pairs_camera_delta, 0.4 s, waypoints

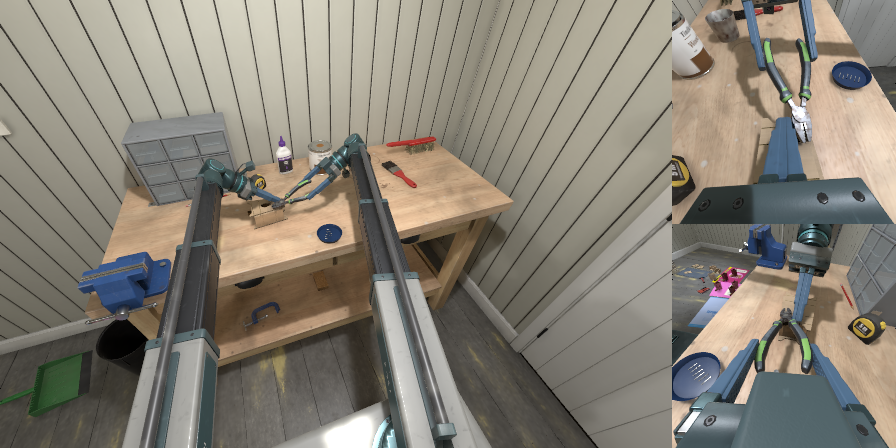R -110 -124 1002, -76 65 9, -46 -62 64, 73. L -216 -87 1004, 71 30 63, 34 64 -69, 0. Camera 1574, 0 -73 -68

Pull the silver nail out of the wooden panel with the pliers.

R: position x=+1 y=+4 z=+6 rotation rx=+0.9 ry=+0.7 rz=-1.6 grip=-10 | L: position x=+0 y=+3 z=+4 rotation rx=-0.4 ry=-0.8 rz=+0.9
